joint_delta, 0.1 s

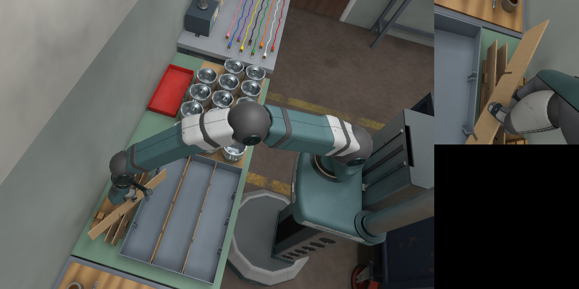R joints -21 63 66 39 -31, 648 227 138, -21 -41 -89, 59 67 -45, 0, tips 37 54 117, 20 44 118, 5 43 114. Torso joints 766. Base. Camera 391 491 1069, 3 -51 -86, -96 -27 12

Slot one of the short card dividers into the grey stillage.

R484453596471664500t488508497i500499500m500500500 B500500500
